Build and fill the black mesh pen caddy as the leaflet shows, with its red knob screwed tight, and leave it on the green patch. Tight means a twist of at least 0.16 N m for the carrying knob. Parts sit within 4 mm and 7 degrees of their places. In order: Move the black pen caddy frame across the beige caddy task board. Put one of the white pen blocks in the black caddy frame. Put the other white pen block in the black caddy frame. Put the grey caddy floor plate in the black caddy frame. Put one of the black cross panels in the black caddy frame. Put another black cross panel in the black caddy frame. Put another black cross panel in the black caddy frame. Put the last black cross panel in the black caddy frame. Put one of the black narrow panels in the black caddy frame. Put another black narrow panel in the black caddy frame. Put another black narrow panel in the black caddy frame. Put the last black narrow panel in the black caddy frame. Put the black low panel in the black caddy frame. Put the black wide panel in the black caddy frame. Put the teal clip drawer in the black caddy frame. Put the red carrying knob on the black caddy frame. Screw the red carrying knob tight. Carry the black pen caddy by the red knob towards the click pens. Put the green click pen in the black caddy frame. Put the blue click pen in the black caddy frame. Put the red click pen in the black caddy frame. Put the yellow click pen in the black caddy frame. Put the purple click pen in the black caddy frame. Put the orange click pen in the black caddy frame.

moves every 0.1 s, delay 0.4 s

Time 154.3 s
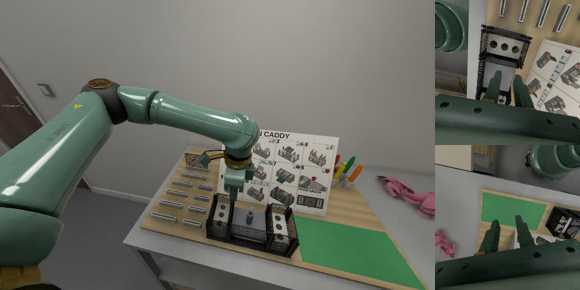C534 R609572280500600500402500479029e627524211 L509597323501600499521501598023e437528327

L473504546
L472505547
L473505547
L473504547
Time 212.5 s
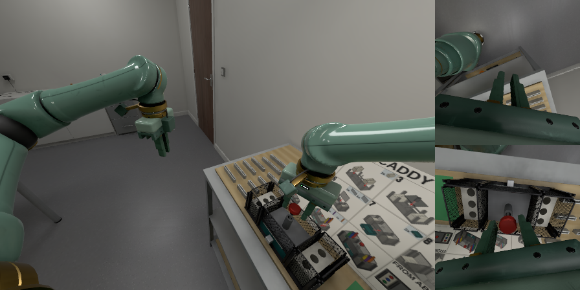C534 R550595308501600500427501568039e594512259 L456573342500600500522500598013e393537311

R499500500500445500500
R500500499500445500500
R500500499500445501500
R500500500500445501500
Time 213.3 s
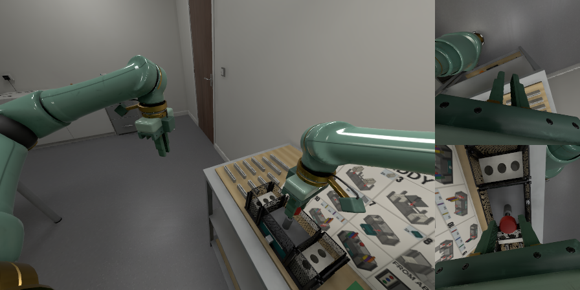C534 R550595308500600500419500442039e602527260 L456573342500600500522500598013e393537311

R500500500500445501500
R500500500500445501500
R500500499500445500500
R499500499500445500500
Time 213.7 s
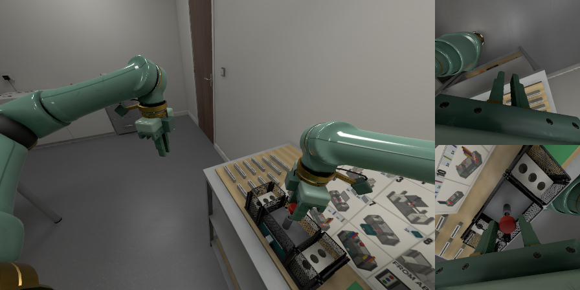C534 R550595308500600500485500401039e604535261 L456573342500600500522500598013e393537311

R499499500500445501500
R500499500500445501500
R500500499500445500500
R500500499501445500500
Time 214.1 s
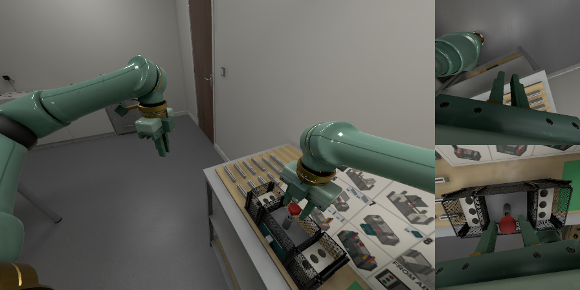C534 R550595308500600500561500421039e604543261 L456573342500600500522500598013e392537311

R499500500500445501500e496522501
R499500500500445501500
R500500500500445500500
R500500499501449500500
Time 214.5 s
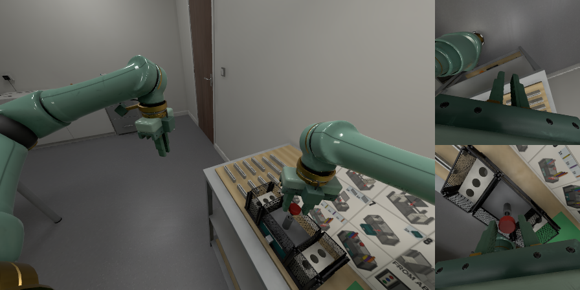C534 R550595308500600500599500489039e604550262 L456573342500600500522500598013e392537311

R500500499500468500500
R500500499500488500500
R500499500
R500499500500500500461
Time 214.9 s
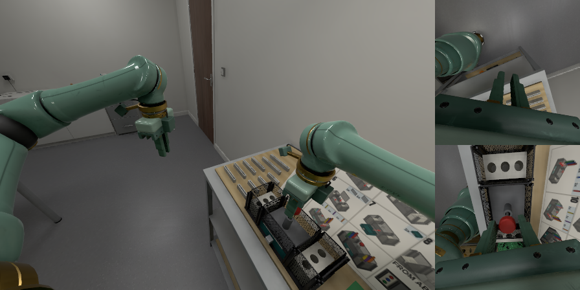C534 R550595308501600500570500571039e601561262 L456573342500600499522500598013e392537311

hold
R500500500
hold
R500500500500502500500
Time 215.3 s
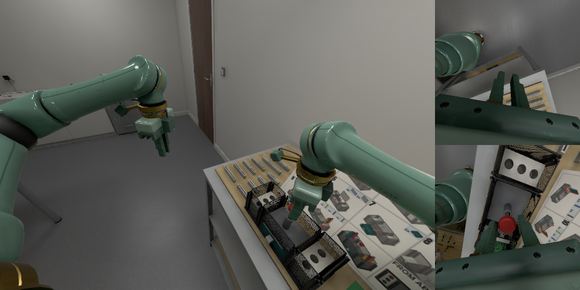C534 R550595308500600500555500584039e601561262 L456573342500600500522500598013e393537311

R500502500500508500500
R500503500500518500500
R500503500500533500500e503495499
R500504500500547500500
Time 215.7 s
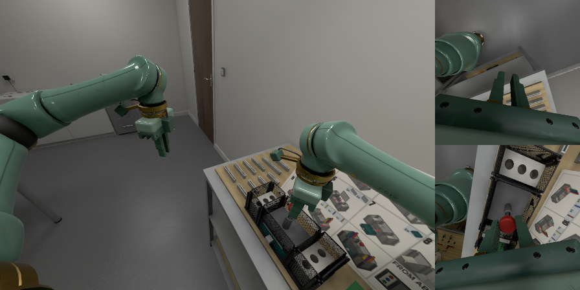C534 R550595308500600500555500584028e601561262 L456573342500600500522500598013e393537311

R500504499500554499500
R500504499500556499500
R500504499499556499500
R500504499499555499500e503485499
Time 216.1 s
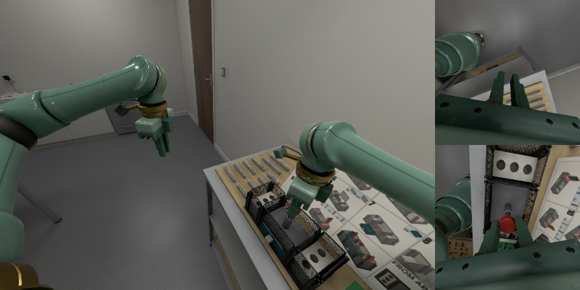C534 R550595308500600500574500567028e602559262 L456573342500600500522500598013e393537311

R500504499499555499500
R500504499499556499500
R500504499499556499500
R500504499499556499500
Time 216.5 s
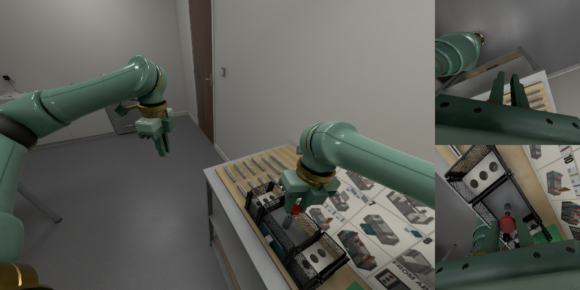C534 R550595308500600500600500494028e604551262 L456573342500600500522500598013e393537311

R500504499499556499500
R500504499499556499500
R500504499499556499500
R500504499499556499500
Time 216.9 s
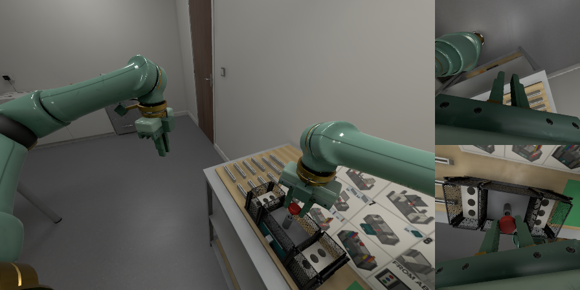C534 R550594308500600501566501425028e605543261 L456572342500600500522500598013e393537311

R500504499499555499500
R500504500499555500500
R500504500499556500500
R500504500499556499500
